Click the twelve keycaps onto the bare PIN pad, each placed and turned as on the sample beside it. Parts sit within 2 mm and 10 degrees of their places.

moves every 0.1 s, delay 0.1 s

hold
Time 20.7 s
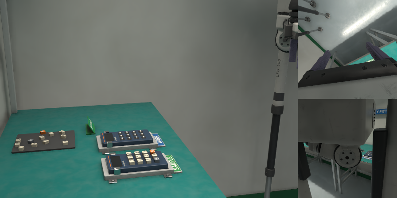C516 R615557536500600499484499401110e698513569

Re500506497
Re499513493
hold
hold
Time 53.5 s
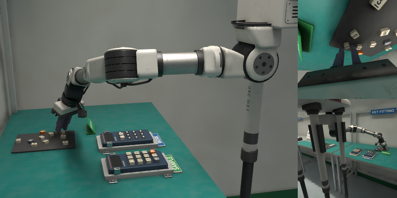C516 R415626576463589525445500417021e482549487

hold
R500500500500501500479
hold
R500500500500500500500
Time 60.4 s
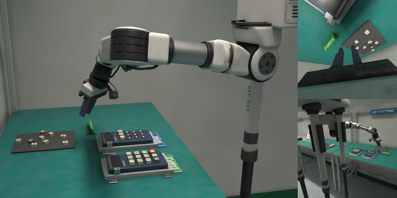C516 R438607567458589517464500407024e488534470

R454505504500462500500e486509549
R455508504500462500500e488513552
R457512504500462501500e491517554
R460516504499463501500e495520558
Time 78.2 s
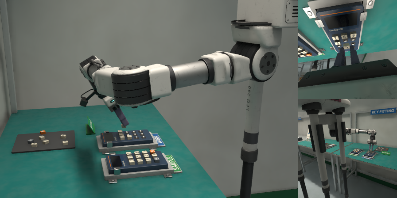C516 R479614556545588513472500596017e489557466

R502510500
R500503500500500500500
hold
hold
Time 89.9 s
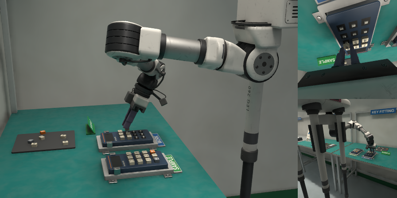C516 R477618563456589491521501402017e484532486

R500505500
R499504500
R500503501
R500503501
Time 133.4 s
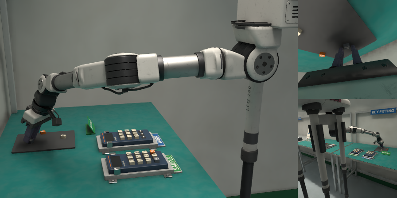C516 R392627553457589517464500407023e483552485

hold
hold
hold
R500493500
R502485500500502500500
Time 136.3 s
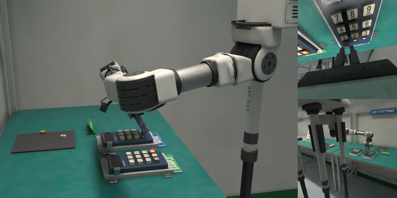C516 R495618552546588510478500598017e493559460

hold
hold
R500502500500499500500
R501504500
R501504500
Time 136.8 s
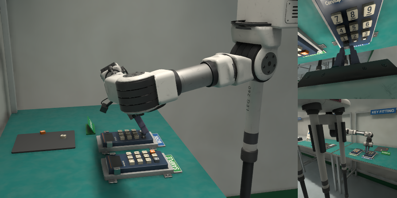C516 R495619552545588511478500598017e493559459

R501504500
R500504500
R500504500
R500504500
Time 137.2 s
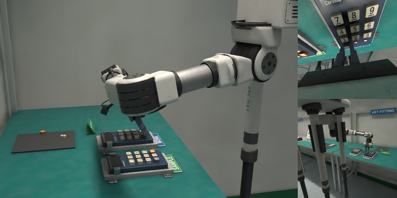C516 R496620552546588511477500597017e493560459

R500506500
R500508500
R500508500
R501510500
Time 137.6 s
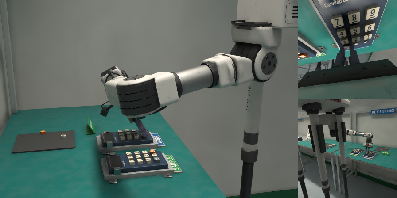C516 R495621552546588511477500597017e493561459

R501512500e500501500
hold
hold
hold
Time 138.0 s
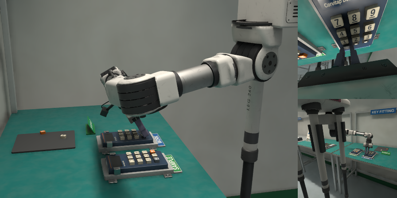C516 R496622552546588512477499597017e493561459

hold
R500507500
R500504500
R500501500
R501499500
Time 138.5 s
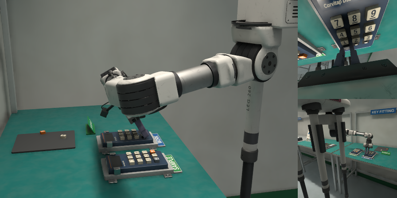C516 R496622552546588511478500597017e493561460

R500499500500499501500
hold
hold
R500499500500500500510
R500499500500500500503
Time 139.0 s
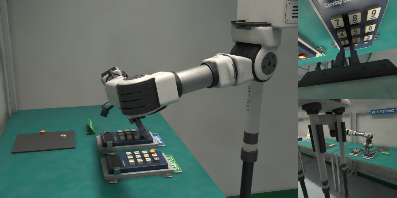C516 R496622552545588511477499597017e493561459

hold
hold
hold
hold
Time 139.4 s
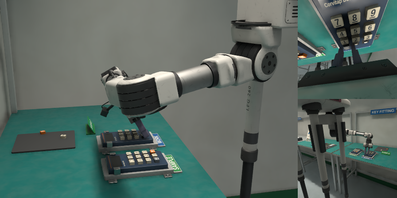C516 R496622552545588511477499597020e493561459

hold
hold
R500493500
R497485501500497500500
R488479503500487500500
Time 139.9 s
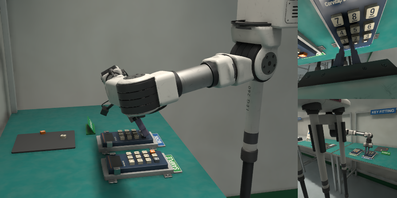C516 R495620552545588512477499597020e493560459

R479477504499476500500e505486488
R470480506499467500500e507486485
R465484508500462501500e508491486
R462489508500460501500e508494487
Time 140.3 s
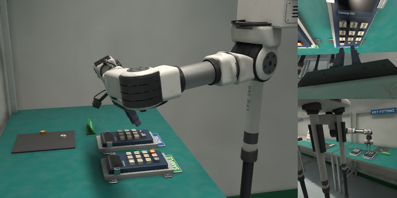C516 R486611555538589526443500582020e495555455

R461492507500460500500e506490490
R460494508500459500500
R460496508499459500500
R460497507499459500500e500485499
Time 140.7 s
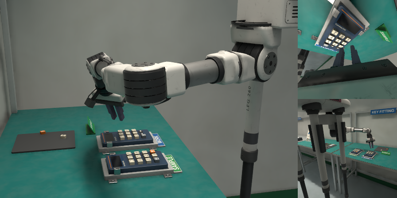C516 R469608558517589543407500537020e497552451

R460498507500459500500e497483504
R459500506499459501500e495483507
R459501506499459501500e492482513
R460503506500459500500e490485517
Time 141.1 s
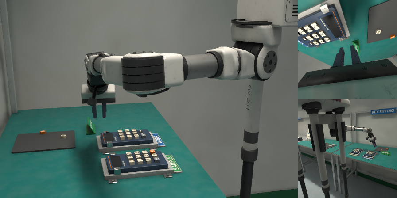C516 R452607560490589544402500479020e496546452

R460504506500459500500e488487522
R460505505499459500500e486489527
R461507505499459500500e484495533
R462510504500459500500e484499536
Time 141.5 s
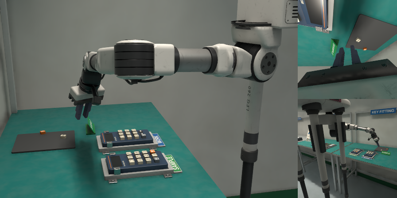C516 R436609563468590531430500429020e491540462

R463513504500460500500
R468517503500464500500
R474521503500470500500
R484521501499481500500
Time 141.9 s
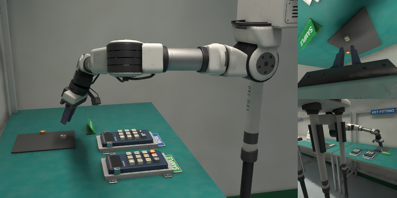C516 R421615564457590511476500403020e485542477

R493517500499491500500e497508512
R499510500500497500500e499501505
Re500499501
hold
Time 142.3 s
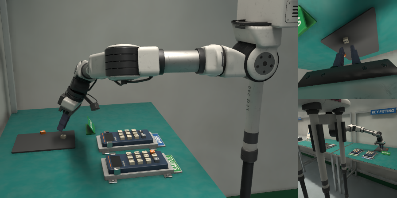C516 R418621565456590505489500401020e483546484

hold
R500505500
R500510500
R499513500
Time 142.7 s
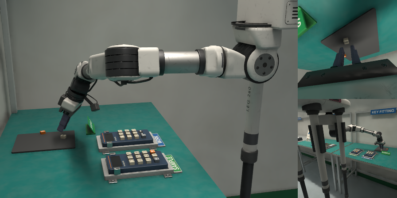C516 R418622565456590505489500401020e483546484

R499511500
R500509500
R500506500
hold
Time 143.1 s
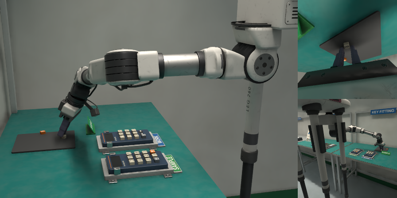C516 R418626565456590505489500401020e483549484

hold
R501499500500500500480
hold
R500500500
hold
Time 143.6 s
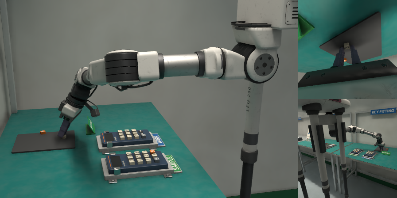C516 R418626565456590505489500401020e483549484

hold
hold
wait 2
R500493500
R502485500500502500500
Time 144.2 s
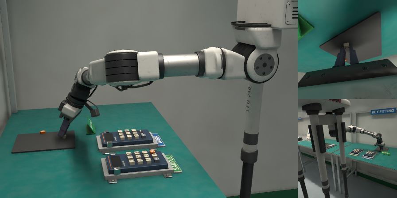C516 R418626565456590505489500401014e483549484

R508476499500506500500e503482489
R517473498500511500500
R532472498500518500500
R545474498500523500500
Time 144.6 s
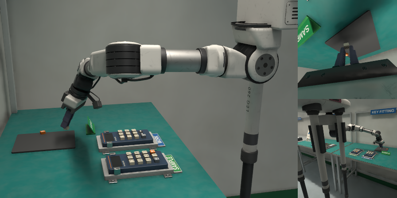C516 R423616564457590510478500402014e484544480

R555479497500528500500e515482463
R562484497500531500500e517485463
R566490496500531499500e518489465
R568496496500531499500e518494468
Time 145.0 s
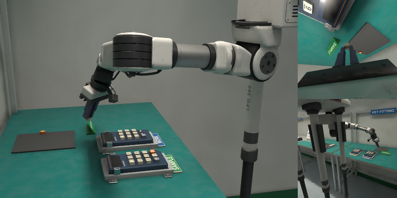C516 R447608563463589526441499419014e490536465

R567500497500532499500e517496472
R567503497500532499500e515499477
R562508497500529500500e513501479
R555512497501526500500e510505485
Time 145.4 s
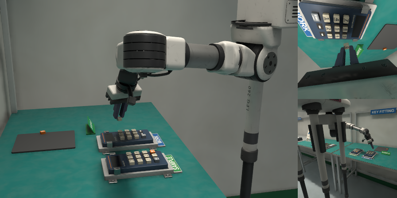C516 R474608562478590538412499452014e497535453

R544517497501520499500e506509491
R532518498500515499500
R518518499500508500500
R508515500500503500500
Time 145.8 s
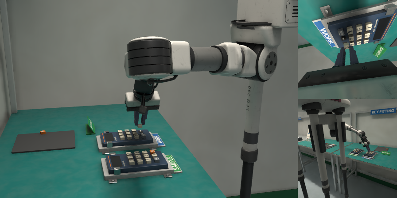C516 R491615561489589543403499477014e500537448

R502510500
hold
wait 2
R500501500
R500503500
